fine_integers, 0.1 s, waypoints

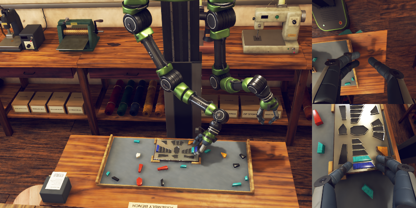R 438 98 907, -11 -56 -82, -99 5 9, 57, tips 0 -37 145, 12 36 146, -12 38 147. L 380 466 1057, 0 0 -100, 22 98 0, 19, tips 0 19 146, 12 -17 147, -12 -18 147. Base. Camera 1913 122 2356, -78 -12 -61, -10 99 -7
43794,9757,90733,18168,-18639,4704,5715,0,-3715,14527,1151,3629,14645,-1152,3790,14687,37976,46590,105748,3509,31217,-23,1907,0,1855,14583,1152,-1748,14687,-1152,-1776,14686,0,0,0

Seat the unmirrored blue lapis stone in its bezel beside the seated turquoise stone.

43790,9730,90761,18044,-18640,4632,5844,0,-3779,14532,1151,3673,14649,-1151,3849,14690,38022,46546,105716,3658,31218,70,1901,0,1847,14587,1152,-1738,14692,-1152,-1762,14688,-49,51,1
